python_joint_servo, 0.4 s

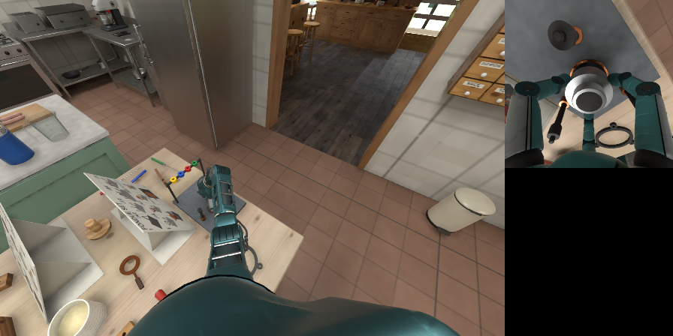R joints 14 34 59 34 -72 119, 603 -71 873, 0 -1 -100, -74 -68 0, 66, tips 0 -40 152, 36 21 152, -36 21 152. Torso joints 751. Base. Head -26 49. Camera 101 -34 1643, 59 -29 -75, -43 -90 0
arm.servo_j([0.244, 0.600, 1.032, 0.594, -1.257, 2.072])
arm.gripper.move(0.066)
arm.move_thumb(0.000, -0.040, 0.152)
arm.move_index(0.036, 0.021, 0.152)
arm.move_middle(-0.036, 0.021, 0.152)
torso.move(0.751)
base.move(0.000, 0.000, 0.000)
head.move(-0.449, 0.850)

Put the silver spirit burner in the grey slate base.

arm.servo_j([0.245, 0.606, 0.957, 0.609, -1.201, 2.030])
arm.gripper.move(0.051)
arm.move_thumb(0.000, -0.028, 0.149)
arm.move_index(0.020, 0.012, 0.148)
arm.move_middle(-0.020, 0.011, 0.147)
head.move(-0.446, 0.850)
